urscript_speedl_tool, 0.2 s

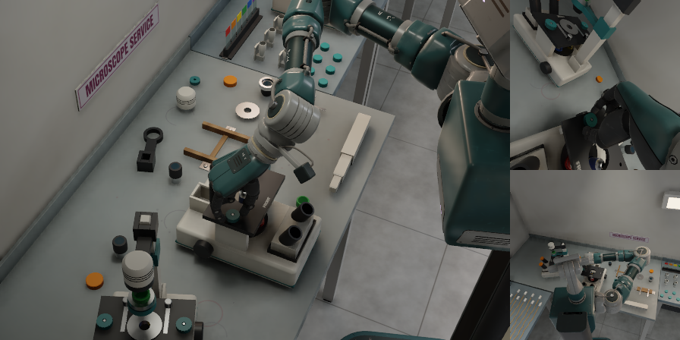R 9 1036 848, -1 100 1, -93 -1 -36, 15, tips 17 25 125, 16 66 126, 7 45 69, -10 42 62, -22 41 56. Base. Camera 1186, 4 73 68, 100 -5 0

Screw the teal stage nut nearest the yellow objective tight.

speedl(in_tool([0.000, 0.000, 0.000, 0.00, 0.00, 0.00]), a=5)
rq_move(230)
set_thumb([-0.053, 0.026, 0.000])
set_index([0.052, -0.023, 0.000])
set_middle([0.000, 0.000, 0.000])
set_ring([0.000, 0.000, 0.000])
set_little([0.000, 0.000, 0.000])
set_base([0.000, 0.000, 0.00])
